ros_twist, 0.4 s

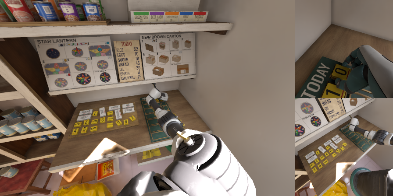R 475 -687 28, 39 -26 -89, -53 -85 2, 21, tips 15 22 124, 15 71 125, 7 45 63, -10 42 56, -22 41 51. Base. Head -45 40. Camera 52 -66 660, 54 -54 -65, -71 -71 0

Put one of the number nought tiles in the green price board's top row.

twist: {linear: {x: -0.001, y: 0.001, z: 0.037}, angular: {x: 0.00, y: 0.00, z: 0.00}}
gripper: {position: 0.024}
thumb: {thumb_x: 0.000, thumb_y: -0.002, thumb_z: 0.000}
index: {index_x: 0.001, index_y: 0.003, index_z: 0.000}
middle: {middle_x: 0.000, middle_y: 0.001, middle_z: 0.005}
ring: {ring_x: 0.000, ring_y: 0.000, ring_z: 0.000}
little: {little_x: 0.000, little_y: 0.000, little_z: 0.000}
cmd_vel: {linear: {x: 0.000, y: 0.000}, angular: {z: 0.000}}
head: {pan: 0.00, tilt: 0.00}
